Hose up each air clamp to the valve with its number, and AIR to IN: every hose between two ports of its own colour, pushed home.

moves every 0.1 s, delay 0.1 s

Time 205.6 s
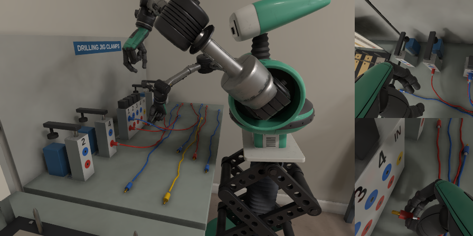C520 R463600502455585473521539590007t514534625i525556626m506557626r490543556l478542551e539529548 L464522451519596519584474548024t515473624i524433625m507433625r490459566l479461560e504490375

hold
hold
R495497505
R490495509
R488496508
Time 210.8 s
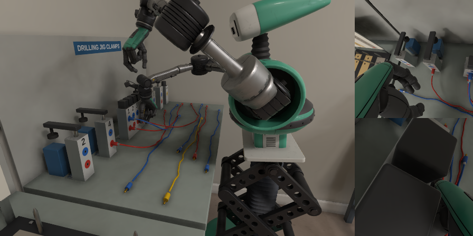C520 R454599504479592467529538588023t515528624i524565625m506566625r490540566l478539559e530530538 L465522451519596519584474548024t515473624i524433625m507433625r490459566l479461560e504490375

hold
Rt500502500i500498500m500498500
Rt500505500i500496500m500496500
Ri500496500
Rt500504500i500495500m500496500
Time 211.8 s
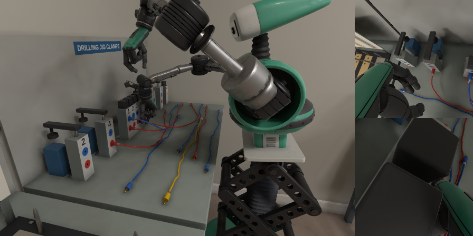C520 R455599504480592467529538588013t515532625i524562626m506559626r490540566l478539559e530530538 L465522451519596519584474548024t515473624i524433625m507433625r490459566l479461560e504490375

Rt502523492i498487496m499491495r500500497l501500497
Rt503531486i497484494m499486493
R497497499500502500500t505536482i496480492m499484492r500500497l501500497
R493495499500504500500t505537481r500500497l501501498
R489494500500506500500i497480491m499484491l501501498
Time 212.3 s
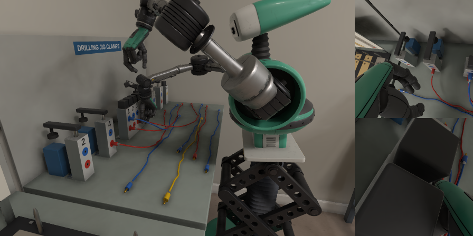C520 R454598504480592467531538587008t514536624i522560626m506558624r490540562l479539556e529530538 L465522451519596519584474548024t515473624i524433625m507433625r490459566l479461560e504490375

R486494500499507500500i499479491m499483491r500500497l500500498
R484494500499505501500i499478491l500500498
R483494502500501503500r500501497l500500498
R483494503501495506500
R483495505502489509500t508534482m497480490r500501498l500501498
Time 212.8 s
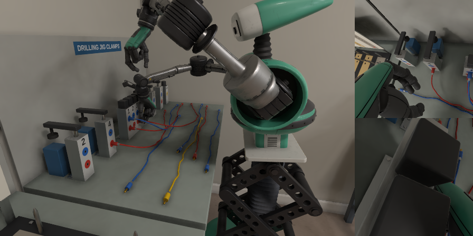C520 R453598504479593468537538585007t512539623i523561626m508561625r490540558l479540553e527531534 L466521452519596519584474548024t515473624i524433625m507433625r490459566l479461560e504490376

R485495506502485509500
R487493507502485509500
R486493507501492507500i497476490r500502499l500501499
R485492505500500503500
R489492503500504501500
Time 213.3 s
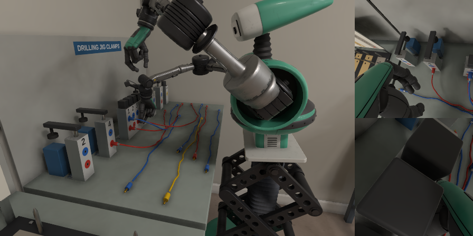C520 R453599504478591466519538590008t514536624i529560626m508557625r490542556l478541551e530531539 L466521451519596519584474548024t515473624i524433625m507433625r490459566l479461560e504490375

R495494501500505500500i489480492
R498495500500505499500
R500496499500504498500
R501496499500503499500t506538480i496477490m496481490
hold
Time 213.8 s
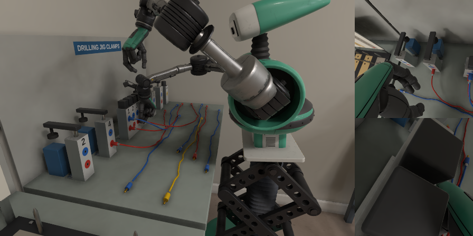C520 R453598504479592467529538588008t514536624i522560626m509558625r490543556l478542551e529530538 L464522451519596519584474548024t515473624i524433625m507433625r490459566l479461560e504489375

hold
hold
Ri500476490r499501500
Rt506530486i501480492m499486492r499500501l500499501
Rt503511496i500493497m499497497r500499504l501498505
Rt501494500i499504499m500507500r500498508l501497506
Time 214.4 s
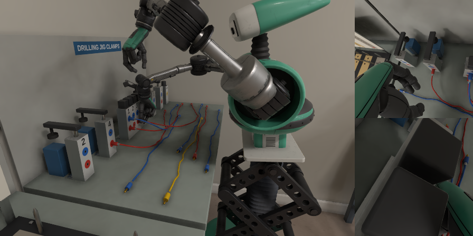C520 R453598504479592467529538588007t514537624i524560626m507558625r490543556l478542551e529530538 L464522451519596519584474548024t515473624i524433625m507433625r490459566l479461560e504490375

Rt500491500i500506499m499508500r500499505l501499506
Rt500490500i501506499m499508500l500500504
Rm499504500r500500502l500500503
Rt500498500i500501500
Rm500499500r500500502
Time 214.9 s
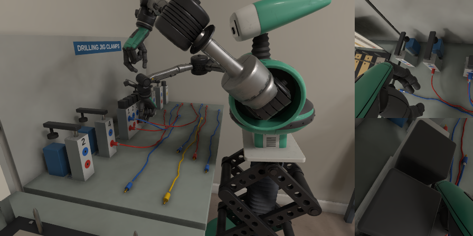C520 R453597504479592467529538588026t515526624i524567625m506567625r490541563l478539559e529530538 L465522451519596519584474548024t515473624i524433625m507433625r490459566l479461560e504490375

Rr500500502
hold
R502494499r500499501
R505487499
R511481497e506488506
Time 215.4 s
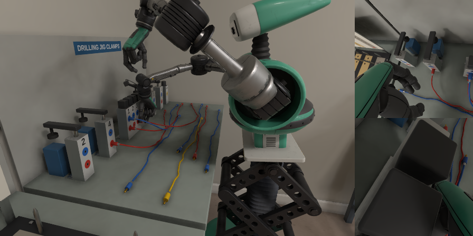C520 R454597504479592467529538588025t515527624i524567625m506566625r490541566l478539560e529530538 L465522451519596519584474548024t515473624i524433625m507433625r490459566l479461560e504490375

R519478494e511485510
R530482491
R537487490
R541492489
R541493489
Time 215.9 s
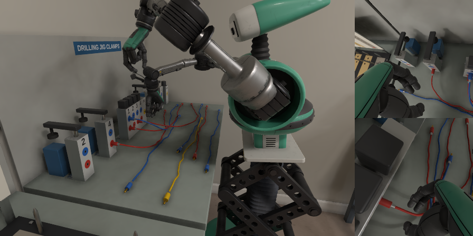C520 R465588501478592468529538588025t515527624i524567625m506566625r490540566l478539560e536524544 L465522451519596519584474548024t515473624i524433625m507433625r490459566l479461560e504490375

R528495492
R512498497
R502500499
hold
hold
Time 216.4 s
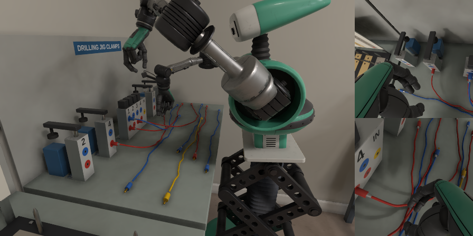C520 R477586499478592467529538588025t515527624i524567625m506566625r490540566l478539560e541523549 L465522451519596519584474548024t515473624i524433625m507433625r490459566l479461560e504490375

hold
R508496510501499499500 L506507500500492500500
R517492521502499499500 L511516501499484500500e504495504
R525489532503498498500 L513520502499480500500e507491506
R529487538503497498500 L514519503499480500500e506492507
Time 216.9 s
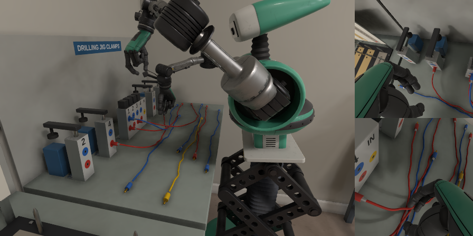C520 R480585503480593469529536589025t515527624i524567625m506566625r490540566l478539560e545523551 L466525451517596521578474557024t515473624i524433625m507433625r490459566l479461560e504489376

R531486540503497498500 L513519502500480500500
R532486540504497497500 L513520501499481500500
R531486540504497497500 L512520501499481499500
R530486538504497497500 L512520502499480499500
R525489532503498498500 L513520502500480500500
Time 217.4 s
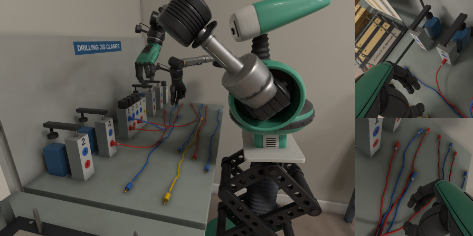C520 R496578524485595473525530592025t515527624i524567625m506566625r490540566l478539560e566524562 L473536453509597525553475581024t515473624i524433625m507433625r490459566l479461560e505487380

R519492524502499499500 L513520502500481500500
R510495512 L512520501499481500500
R503498504501500499500 L512520501499480499500e500500511
L512520502500480499500
L512519502500480500500
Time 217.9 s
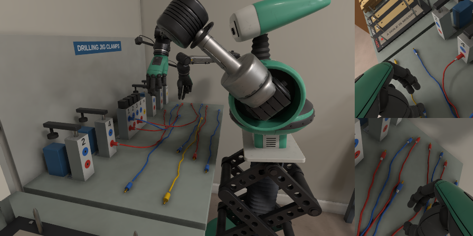C520 R504574535487596476524527593025t515527624i524567625m506566625r490540566l478539560e577527565 L479547454500597525520475595024t515473624i524433625m507433625r490459566l479461560e504488385

L513520502499481500500
L513519502499481499500
L513520503499481499500
L512520502498480499500
L512520502497481498500
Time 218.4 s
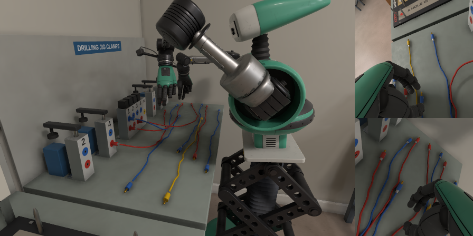C520 R504574535487596476524526594025t515527624i524567625m506566625r490540566l478539560e577526565 L485557455491597523486476596024t515473624i524433625m507433625r490459566l479461560e503490390

L512519503496481497500
L512519503496481497500
L511519503496481497500
L511519503496481497500
L511519502496481498500
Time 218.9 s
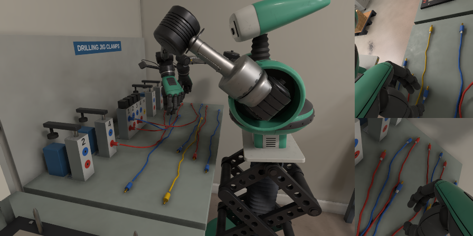C520 R504574535487596476524526594025t515527624i524567625m506566625r490540566l478539560e577526565 L491568456489599512452484586024t515473624i524433625m507433625r490459566l479461560e501494396

L512520502497481498500
L512520503497481497500
L511519502496481497500e492515503
L511519502496481497500e489520500
L511519503496481498500e488523498
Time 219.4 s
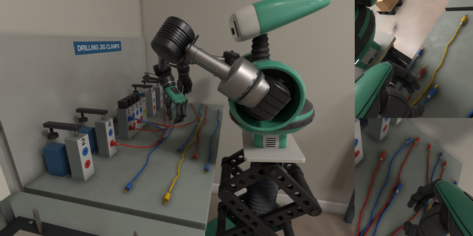C520 R504574535487596476524526594025t515527624i524567625m506566625r490540566l478539560e577526565 L497579457491600502425492565024t515473624i524433625m507433625r490459566l479461560e498500400

Re500497500 L511520503496481498500e490521498
L511520502496481497500e490522497
L511519502497481497500e491520496
L511520502497482498500e493516494
L510518502497483498500e494516495
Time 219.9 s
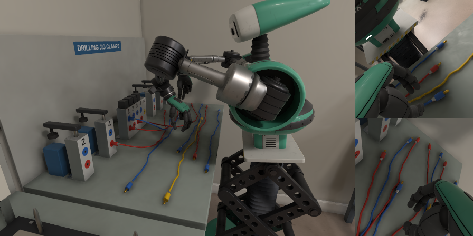C520 R504575535487596476524526594025t515527624i524567625m506566625r490540566l478539560e577526565 L503589459497600492407500536024t515473624i524433625m507433625r490459566l479461560e492512399

L507511501498489498500e495513495
hold
L500500500500499500500
hold
hold
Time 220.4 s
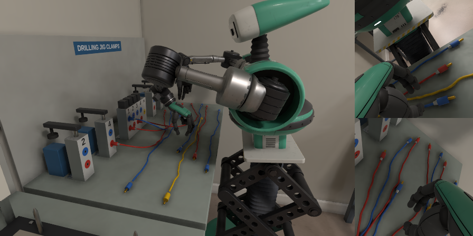C520 R504574535487596476524526594025t515527624i524567625m506566625r490540566l478539560e577526565 L506594459501599489402503520024t515473624i524433625m507433625r490459566l479461560e490516397

L497508494501506500500
L493517488501512500500
L492520486501513500500e496515498
L493518489500510500500e496517498
L495515494500505500500e497515499
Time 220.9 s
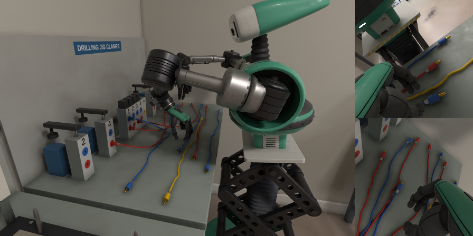C520 R504574535487596476524526594025t515527624i524567625m506566625r490540566l478539560e577526565 L504600456499600490405503532024t515473624i524433625m507433625r490459566l479461560e489520397

L496513498
L497508501
L497506501
L497504501
L497503501
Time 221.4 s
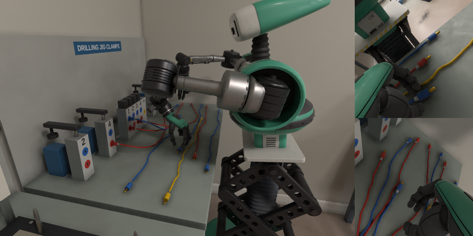C520 R504574535487596476524526594025t515527624i524567625m506566625r490540566l478539560e577525565 L502606454499600490407503536024t515473624i524433625m507433625r490459566l479461560e489525397

L499502501
L500503501
L500504500
L500506500
L500507500
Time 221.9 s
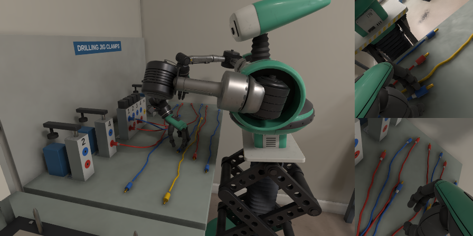C520 R504574535487596476524526594025t515527624i524567625m506566625r490540566l478539560e577525565 L501608455499600490407503536024t515473624i524434625m507433625r490459566l479461560e489526398

L500508500
L499507500
L498506500
R499500500
hold
